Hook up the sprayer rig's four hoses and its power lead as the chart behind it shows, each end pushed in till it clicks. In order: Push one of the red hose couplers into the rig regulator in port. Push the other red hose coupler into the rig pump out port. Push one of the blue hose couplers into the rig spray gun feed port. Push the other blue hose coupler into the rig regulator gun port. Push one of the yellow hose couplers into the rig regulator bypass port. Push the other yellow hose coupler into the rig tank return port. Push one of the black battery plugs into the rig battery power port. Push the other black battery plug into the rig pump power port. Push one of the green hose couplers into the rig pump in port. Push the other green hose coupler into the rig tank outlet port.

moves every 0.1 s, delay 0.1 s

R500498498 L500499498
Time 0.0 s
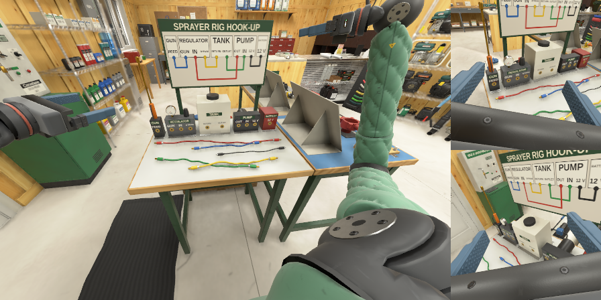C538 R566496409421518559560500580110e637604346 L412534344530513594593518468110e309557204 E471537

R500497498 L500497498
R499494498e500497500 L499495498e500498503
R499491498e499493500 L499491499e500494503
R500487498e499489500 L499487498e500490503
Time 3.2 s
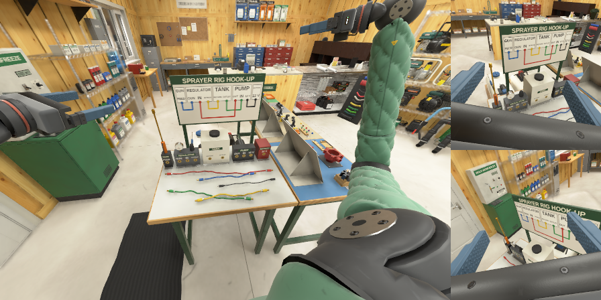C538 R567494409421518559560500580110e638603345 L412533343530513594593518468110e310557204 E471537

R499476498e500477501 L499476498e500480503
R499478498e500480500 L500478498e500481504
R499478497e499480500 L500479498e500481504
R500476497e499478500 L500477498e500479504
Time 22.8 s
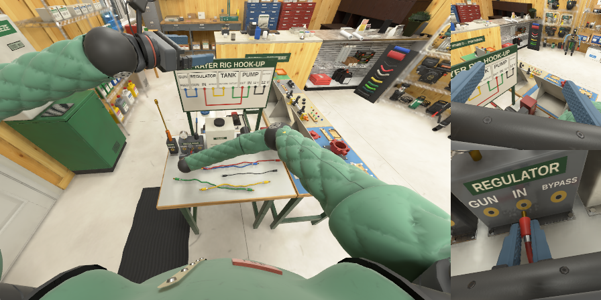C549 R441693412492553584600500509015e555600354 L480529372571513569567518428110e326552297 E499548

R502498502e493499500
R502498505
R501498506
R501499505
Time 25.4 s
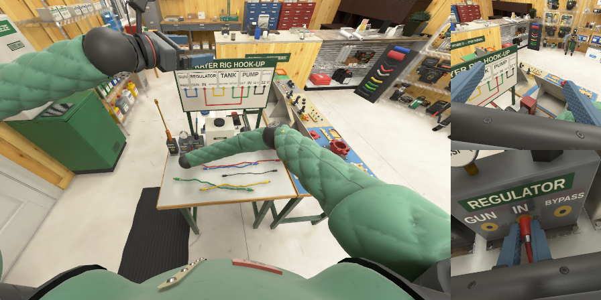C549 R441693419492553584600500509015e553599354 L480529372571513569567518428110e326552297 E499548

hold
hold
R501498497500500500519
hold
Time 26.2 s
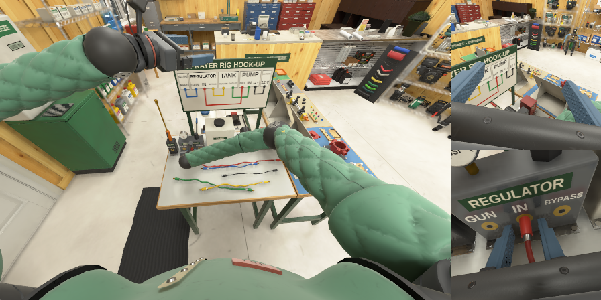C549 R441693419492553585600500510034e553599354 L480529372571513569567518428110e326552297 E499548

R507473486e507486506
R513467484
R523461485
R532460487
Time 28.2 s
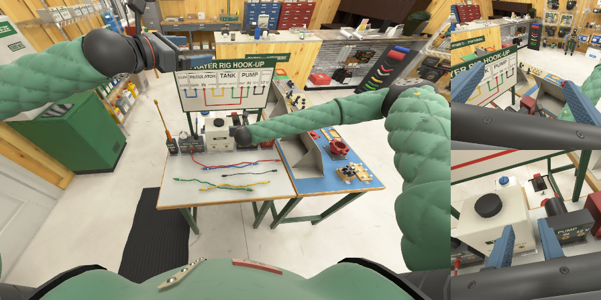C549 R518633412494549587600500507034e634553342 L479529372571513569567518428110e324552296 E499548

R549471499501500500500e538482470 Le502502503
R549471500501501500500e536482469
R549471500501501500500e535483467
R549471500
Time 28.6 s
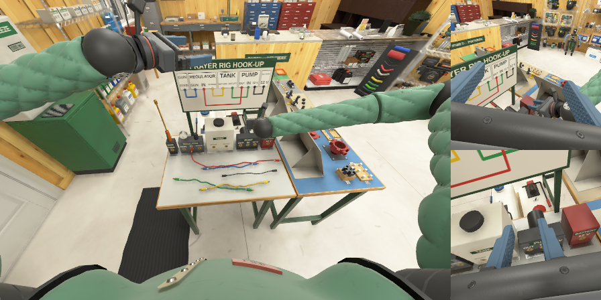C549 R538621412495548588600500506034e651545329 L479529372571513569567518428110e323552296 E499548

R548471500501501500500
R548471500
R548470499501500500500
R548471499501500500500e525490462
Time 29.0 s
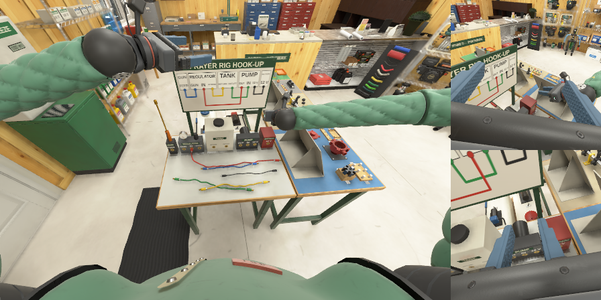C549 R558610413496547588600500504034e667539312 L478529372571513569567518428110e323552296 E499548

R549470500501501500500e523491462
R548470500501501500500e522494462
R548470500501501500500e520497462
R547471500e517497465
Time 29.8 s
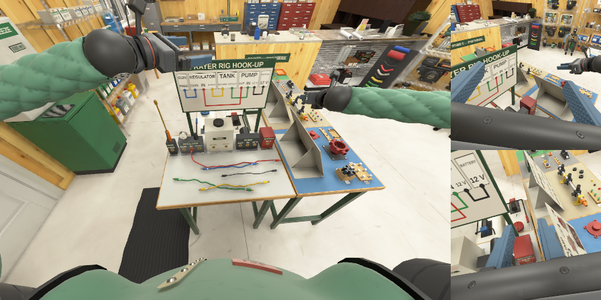C549 R598587414497545589600501503034e687537274 L478530373571513569567518428110e323552297 E499548

R513490499
hold
hold
hold
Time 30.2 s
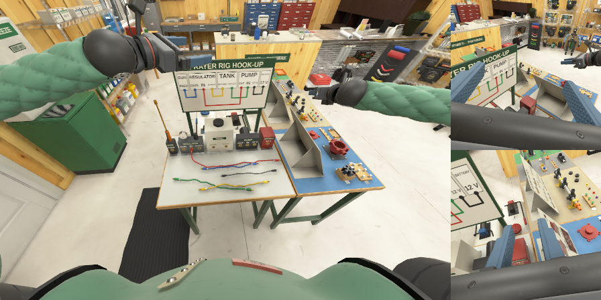C549 R603584414497544590600501503034e688537271 L478530373571513569567518428110e323552297 E499548

hold
hold
R497497499
hold
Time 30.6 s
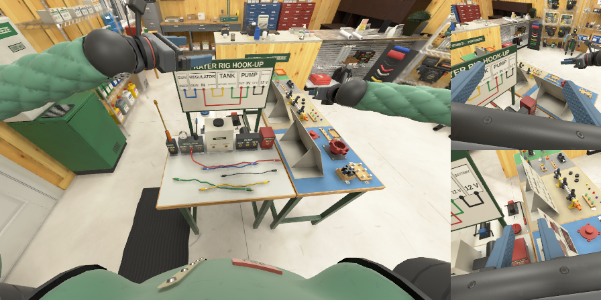C549 R603584414497544590600501503034e688537271 L478530373571513569567518428110e323552297 E499548

R497498499
hold
hold
hold
L499499499
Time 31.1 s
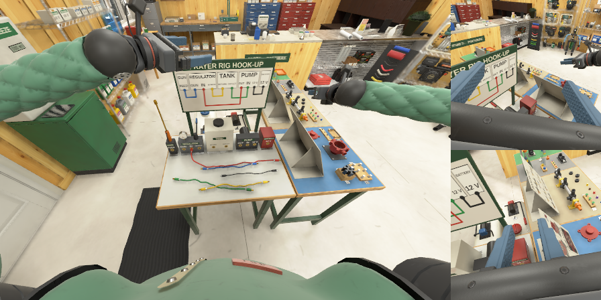C549 R602584414497544590600501503034e688537272 L478530373571513569567518428110e323552297 E499548

L501500501500500499500
L504502505
L508504510499501498500e508503513
L512507515499502497500e510503516
L515509519499502497500e514504520
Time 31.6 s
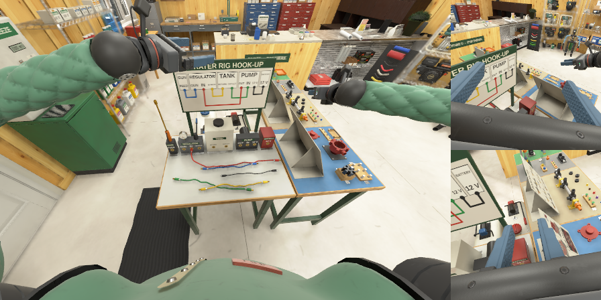C549 R602584414497544590600501503034e688537272 L481531375572512569567517427110e325553300 E499548

L518512522498503496500e517508523
Re497495508 L522516524498503496500e520507526
L525521526498503496500e523507528
L529523527498504496500e526507530
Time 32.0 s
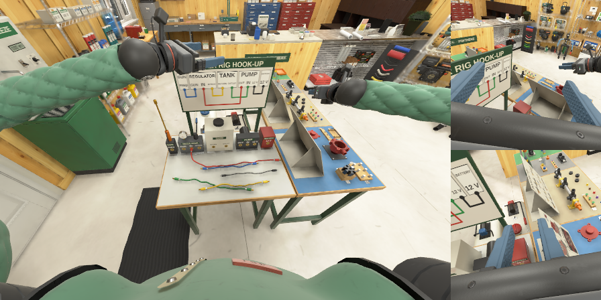C549 R602583414497544590600501503034e687536272 L490537386575510565564511424110e333555310 E499548

L533531527498505497500e529510532
L536534526498505497500e530509532
L540540526497506498500e535510534
L542543523497507499500e539510534
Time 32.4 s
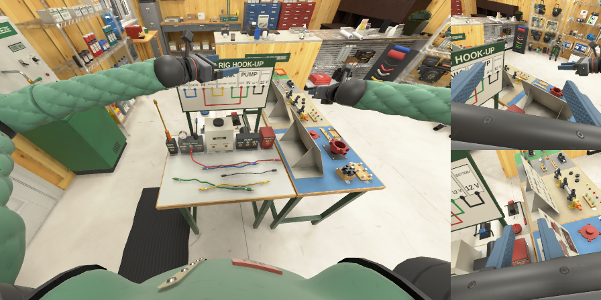C549 R602583414497544590600501503034e687536271 L505550398580508559559505419110e344558323 E499548

L545550520497508500500e539510533
L545553516498508501500e541508532
L546556512497509502500e543508531
L546561508497509503500e546510530
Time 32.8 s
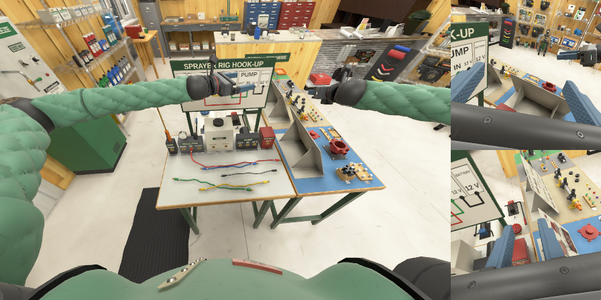C549 R602584414497544590600501503034e687537271 L521569406586510551551503414110e356562332 E499548

L545563504497510504500e549510529
L543564500498510505500e547508526
L539562496498510506500e548506524
L536563493497510508500
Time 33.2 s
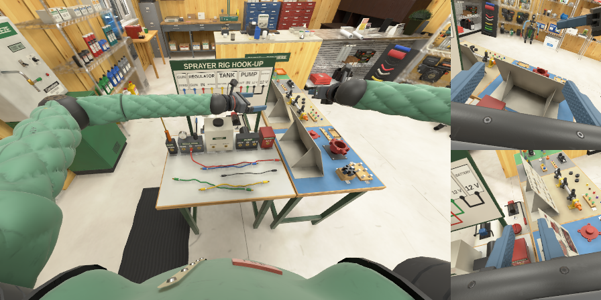C549 R602583414497544590600501503034e687536271 L543599409592518535536501407110e378567345 E499548

L533561491497510508500
L529559489498510508500
L525557488498510509500
L521551489498509509500
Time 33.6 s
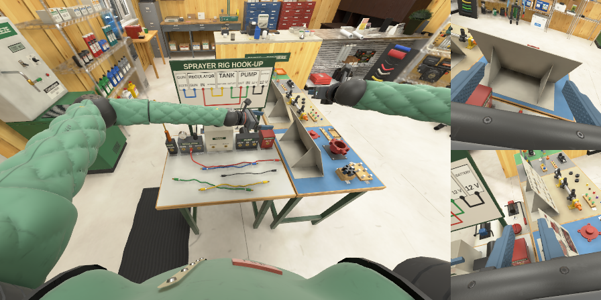C549 R602583413497544590600501503034e687536271 L555622406593528522523501403110e390570350 E499548

L518548488498509508500
L514542489499507508500
L511537490499507508500
L508530491499506507500e531507506
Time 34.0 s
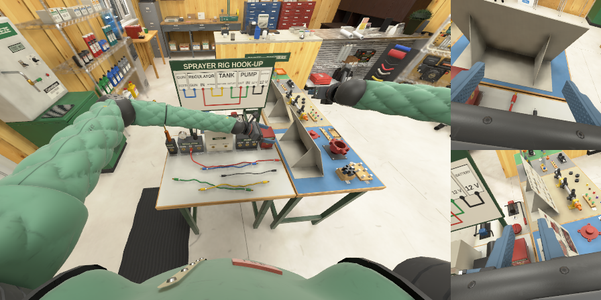C549 R601583413497544590600501503034e686536271 L564645401591540509509501400110e406570355 E499548

L505524492499504505500e523509503
L503518494500503504500e521507503
L501510496500502503500e515503502
L500505497
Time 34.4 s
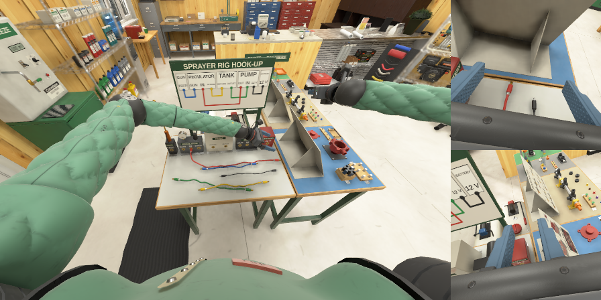C549 R601583413497544590600501503034e686536271 L566655399588547503503500400110e412572356 E499548

L500500498
hold
hold
hold
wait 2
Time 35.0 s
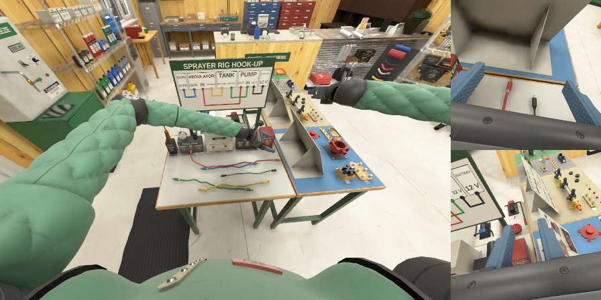C549 R601583413497544590600501503034e686536271 L566656399588547502503500400110e412571356 E499548

L498497498
L498496497
hold
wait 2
L504505501500501501460
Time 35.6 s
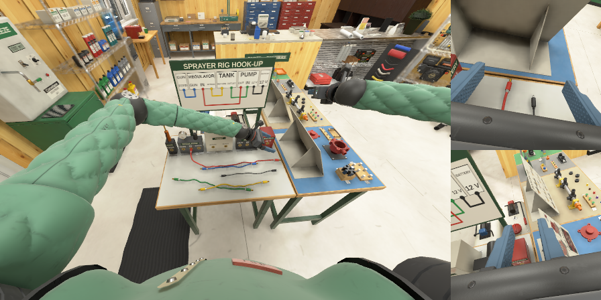C549 R601583413497544590600501503034e686536271 L566655398588547502503500400110e412571356 E499548

L508512502500503501460
L513519503500504501460
L516524505501504502460
L520529505501504503460
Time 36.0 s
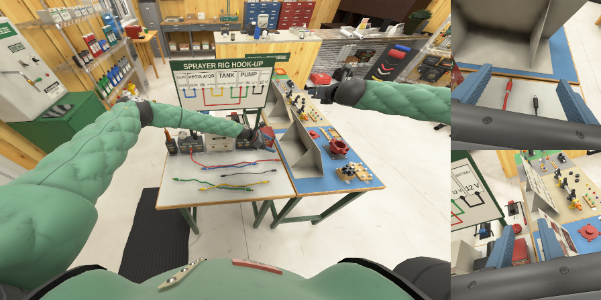C549 R601583413497544590600501503034e686536271 L570661400587548499499500400081e417575357 E499548

L520535506500505503472
L519538506500505502500
L517538506501504502500
L513535506
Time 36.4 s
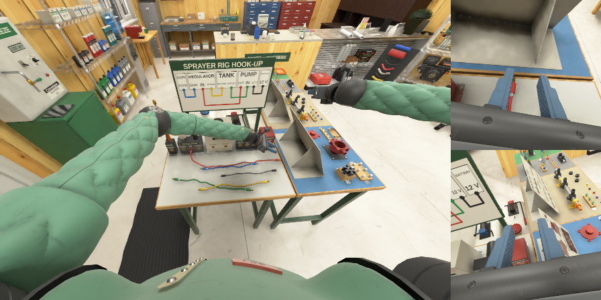C549 R601583413497544590600501503034e686536271 L578675403585552493492500400034e431586355 E499548

L509531505501501501500e537530489
L505525504
L503517503
L501510500500500500500
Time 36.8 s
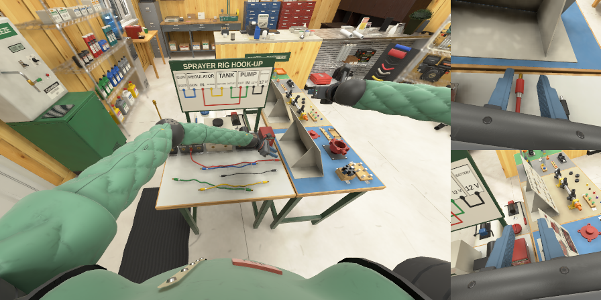C549 R601583413497544590600501503034e686536271 L583689405584553491489500401034e442596352 E499548

hold
hold
hold
L501505499500498500500
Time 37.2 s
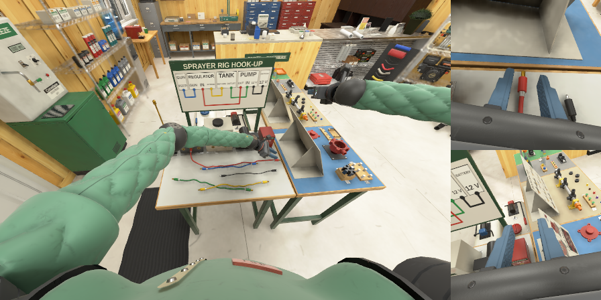C549 R601583413497544590600501503034e686536271 L583692406584553491489500401034e443599351 E499548

L503512498500497500500
L505517497500496500500
L505517498500496500500
L505515497500496500500
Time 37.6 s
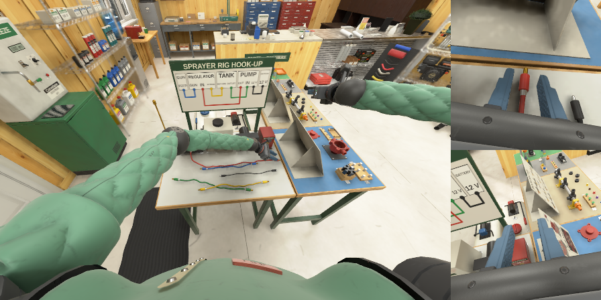C549 R601583413497544590600501503034e686536271 L585698406585553494493500400034e445602349 E499548

L503512498
L500507498501498500500
L499504499
hold
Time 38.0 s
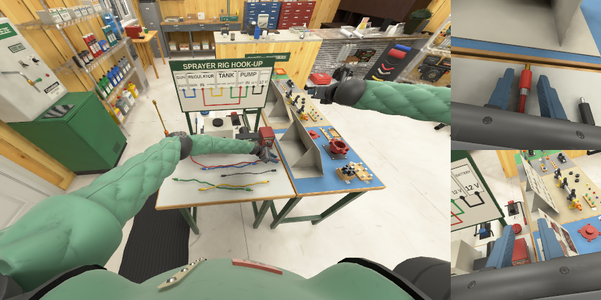C549 R601583413497544590600501503034e686536271 L586703405585553498497500400034e448608346 E499548

hold
hold
L499499498500500500466
hold
hold
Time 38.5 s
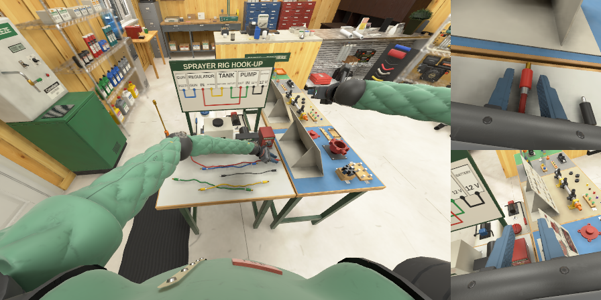C549 R601583414497544590600501503034e686536272 L586703406585553498497500400034e448608346 E499548

hold
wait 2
L499497499
L499490499
L499480499
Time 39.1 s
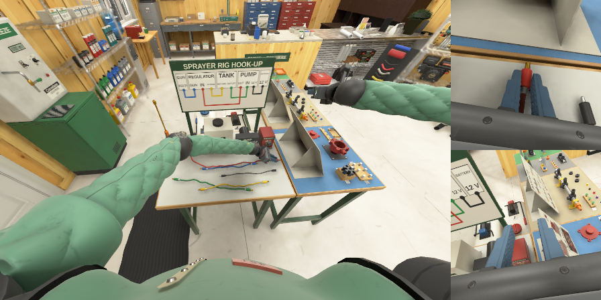C549 R601583414497544590600501503034e686536272 L586703405585553498497500400014e448608346 E499548

L497470499500499500500
L495465500500496500500
L489467500500491500500
L483475501500486500500
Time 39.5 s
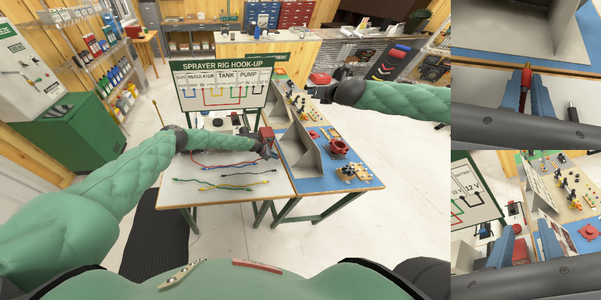C549 R601583413497544590600501503034e686536271 L585693405585553500500500400014e442599350 E499548

L479486502500483500500
L478494502500482500500
L478498502500481499500
L478498502500481500500
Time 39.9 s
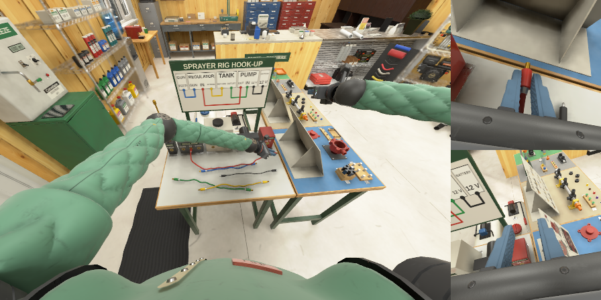C549 R601583413497544590600500503034e686536271 L577687407582553522526500403014e431588354 E499548

L477498502500480500500e494495501
L476497502500481500500
L476499501500481500500
L476498501501481500500
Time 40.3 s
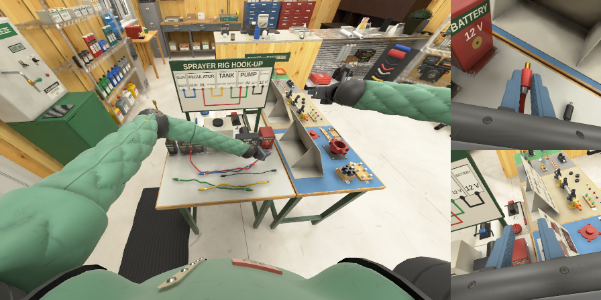C549 R601584413497544590600501503034e686536271 L569687408574553541549500413014e426586355 E499548

L475499501501481500500
L475499501500481500500
L475498501500480500500
L475498501500480500500
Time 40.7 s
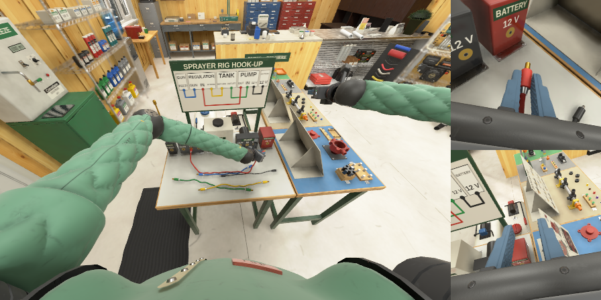C549 R601584413497544590600501503034e686536271 L559687409560553560570500429014e422586354 E499548

L474498500500481500500
L474498500500481501500
L475498500500481501500
L475498500500480500500
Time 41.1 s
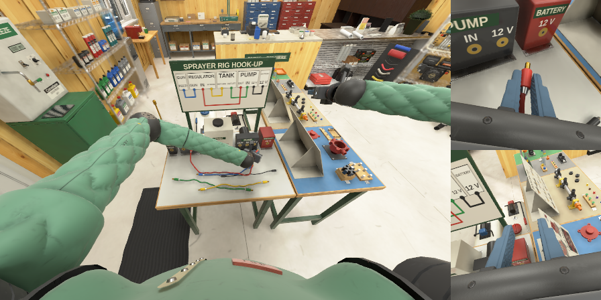C549 R601584413497544590600501503034e686536271 L547686409539553575589500454014e419590353 E499548

L475499499501480500500
L474498499501480500500e506512497
L474498499500480500500
L474498500500481500500
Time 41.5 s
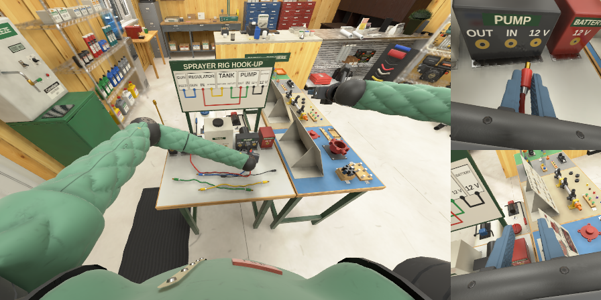C549 R601583414497544590600501503034e686536271 L538686410519553583597500478015e419593352 E499548

L475502503500482500500
L476505509501483500500
L482510516500488501500
L489512522500494500500
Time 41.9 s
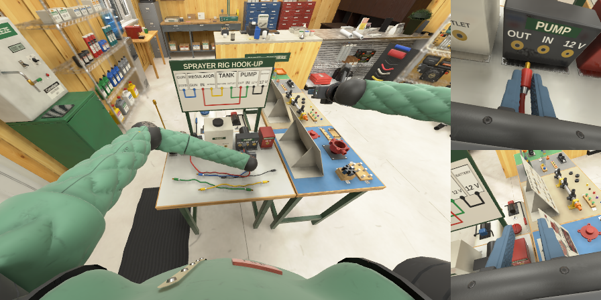C549 R601583414497544590600501503034e686536271 L528687412497553585600500504015e419598350 E499548

L494510520500497500500
L496509515
L499504507
hold
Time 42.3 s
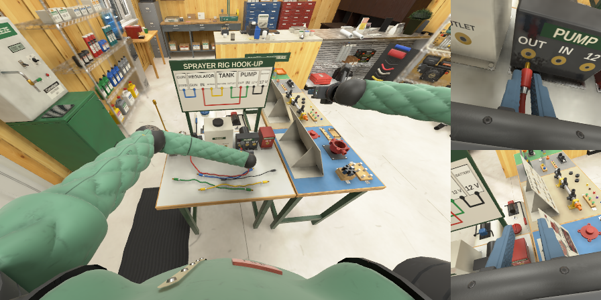C549 R601583414497544590600501503034e686536271 L525693420491553584599501510015e422601349 E499548

hold
hold
L498498502
L497498506501501500500
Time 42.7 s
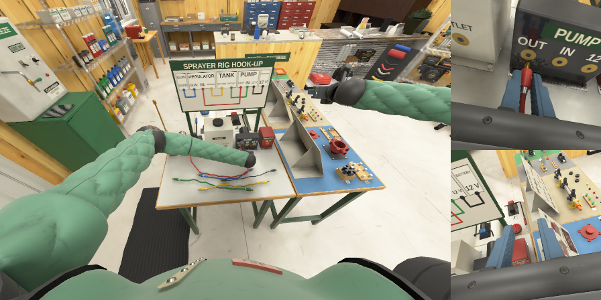C549 R601583413497544590600501503034e686536271 L525693421491553584599500510015e422601349 E499548

L497499507
L497499507
L498498507500500499500
L499498507
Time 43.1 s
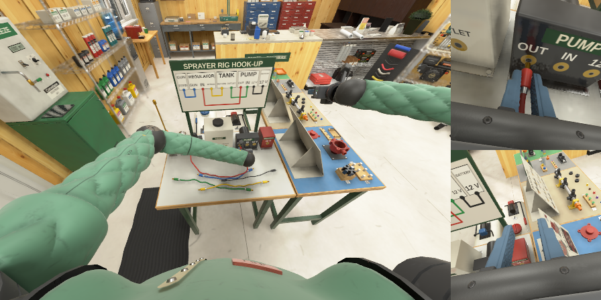C549 R601583414497544590600501503034e686536271 L524693424492552585600500509015e422601349 E499548

L499498506e510499501
L498498507
L498498509
L498498510
